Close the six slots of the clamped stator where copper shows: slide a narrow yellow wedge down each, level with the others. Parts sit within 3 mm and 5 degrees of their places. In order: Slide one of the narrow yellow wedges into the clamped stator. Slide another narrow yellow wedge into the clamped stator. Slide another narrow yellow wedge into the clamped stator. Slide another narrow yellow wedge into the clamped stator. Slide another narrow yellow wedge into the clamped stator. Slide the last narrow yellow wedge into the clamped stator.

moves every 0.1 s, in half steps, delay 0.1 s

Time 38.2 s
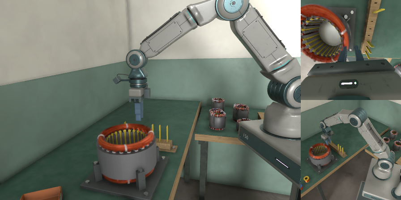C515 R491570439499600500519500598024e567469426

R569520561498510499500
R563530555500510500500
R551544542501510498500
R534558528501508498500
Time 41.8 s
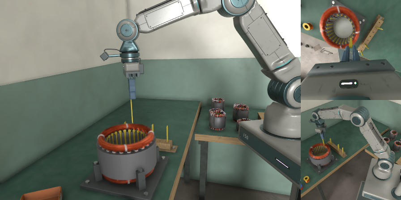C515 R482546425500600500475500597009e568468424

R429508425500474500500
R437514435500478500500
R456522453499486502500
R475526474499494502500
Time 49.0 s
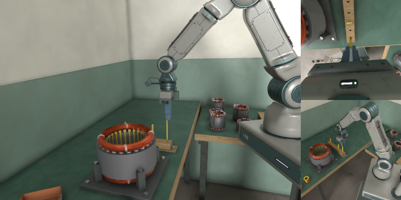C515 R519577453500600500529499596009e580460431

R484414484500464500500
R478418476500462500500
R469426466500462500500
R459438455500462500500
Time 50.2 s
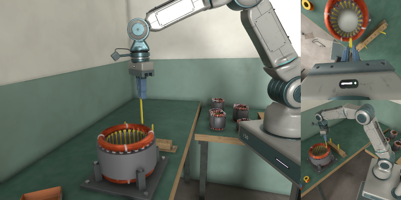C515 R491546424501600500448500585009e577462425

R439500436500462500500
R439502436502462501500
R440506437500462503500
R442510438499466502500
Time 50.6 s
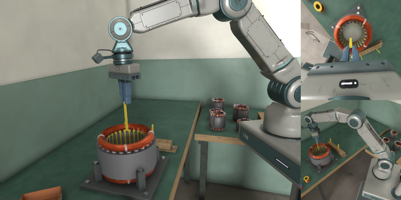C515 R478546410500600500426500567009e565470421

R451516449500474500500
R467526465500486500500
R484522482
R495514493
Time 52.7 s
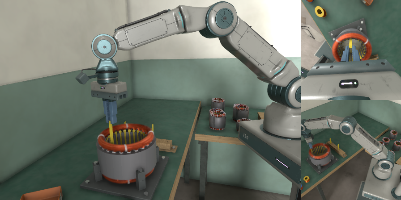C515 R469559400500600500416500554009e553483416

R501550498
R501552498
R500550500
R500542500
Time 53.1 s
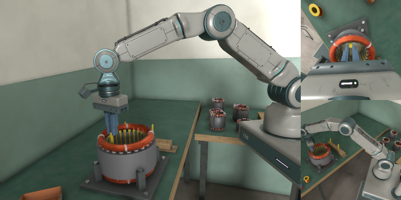C515 R469569400500600501416500554009e552486416

R500530500
R502518501
R500510500
hold
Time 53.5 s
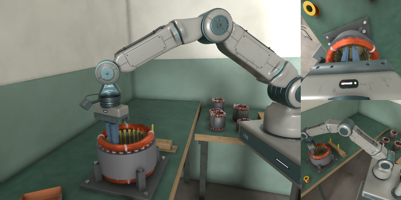C515 R469576400500600500416500554009e550488416

hold
hold
R502500501500500500510
R502500501500500500507
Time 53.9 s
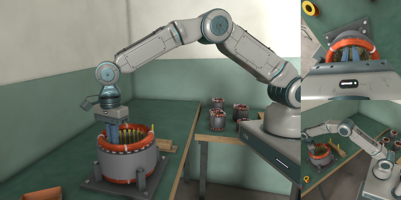C515 R469577400500600500416499554009e550488416

hold
hold
R500498500
R500484500
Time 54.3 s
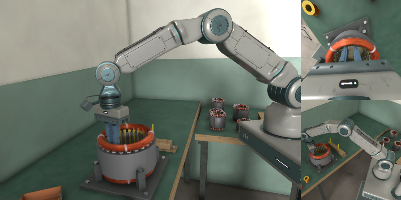C515 R469577400500600501416500554016e550488416

R500468500500500500509
R500442500
R500424500500500500512
R500414500
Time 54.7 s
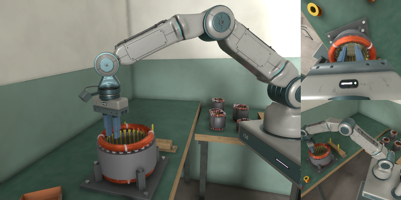C515 R469570400500600501416499554025e552486416

R500416500500500500511
R500434500
R500454500500500500512
R500476500
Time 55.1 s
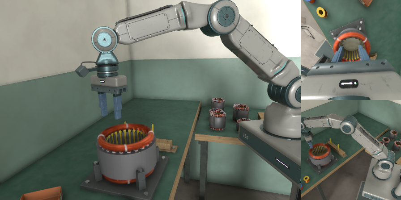C515 R469552400499600500416499554060e555482416

R500490500
R500496500
hold
hold
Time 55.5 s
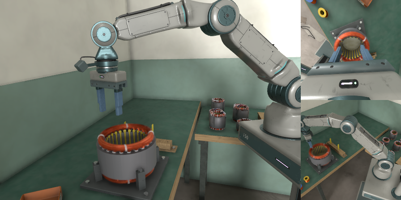C515 R469550400499600501416499554060e555481416

hold
hold
hold
hold
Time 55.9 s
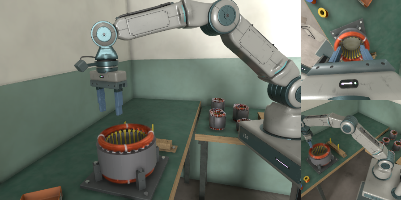C515 R469550400499600501416499554060e555481416

hold
hold
hold
hold
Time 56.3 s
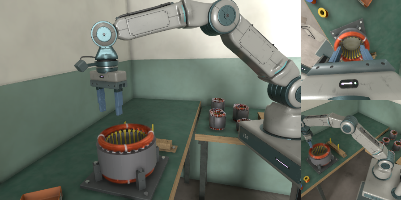C515 R469550400499600501416499554060e555481416

done
